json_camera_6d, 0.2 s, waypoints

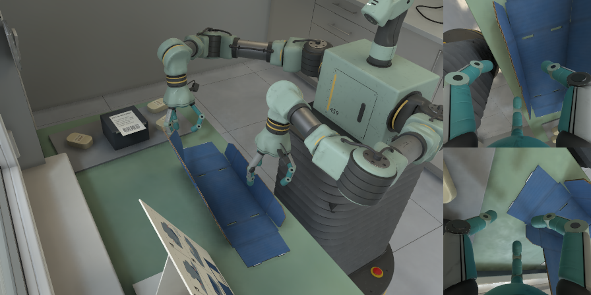R -122 -52 1263, 6 90 43, 48 35 -80, 61, tips 0 -47 147, 30 17 136, -30 17 136. L 117 73 1106, -15 80 58, -74 29 -60, 92, tips 0 53 147, 47 -27 147, -47 -27 147. Base. Camera 839, 4 -78 -63
{"right": {"position": [-0.122, -0.052, 1.263], "rotation": [0.873, -0.257, 0.414, 0.484, 0.354, -0.801], "gripper": 0.061, "thumb": [0.000, -0.047, 0.147], "index": [0.030, 0.017, 0.136], "middle": [-0.030, 0.017, 0.136]}, "left": {"position": [0.117, 0.073, 1.106], "rotation": [0.651, 0.517, -0.555, -0.744, 0.293, -0.600], "gripper": 0.092, "thumb": [0.000, 0.053, 0.147], "index": [0.047, -0.027, 0.147], "middle": [-0.047, -0.027, 0.147]}, "base": [0.000, 0.000, 0.000]}

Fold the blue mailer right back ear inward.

{"right": {"position": [-0.121, -0.034, 1.269], "rotation": [0.891, -0.251, 0.379, 0.449, 0.355, -0.820], "gripper": 0.046, "thumb": [0.000, -0.035, 0.136], "index": [0.026, 0.015, 0.132], "middle": [-0.026, 0.015, 0.132]}, "left": {"position": [0.107, 0.073, 1.084], "rotation": [0.912, 0.266, -0.311, -0.409, 0.576, -0.707], "gripper": 0.094, "thumb": [0.000, 0.055, 0.147], "index": [0.048, -0.027, 0.147], "middle": [-0.048, -0.027, 0.147]}, "base": [0.000, 0.000, 0.000]}
